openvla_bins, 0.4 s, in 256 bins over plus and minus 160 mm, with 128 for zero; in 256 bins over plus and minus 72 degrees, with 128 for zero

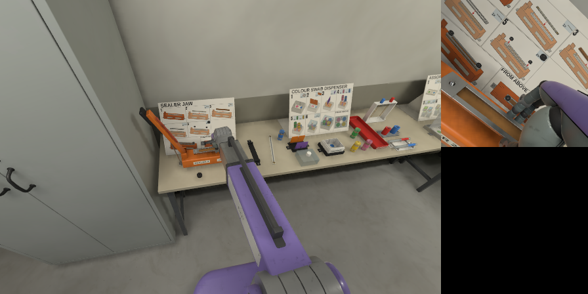R -26 5 1053, -1 68 73, -17 -72 67, 28, tips 15 26 122, 24 69 123, 7 69 123, -9 31 77, -18 32 69. Base. Head -10 47. Camera 867, 0 -68 -73

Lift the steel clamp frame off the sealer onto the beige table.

127 126 126 128 128 128 33 128 132 127 128 124 127 127 124 127 128 127 126 129 128 124 128 128 128 128 128
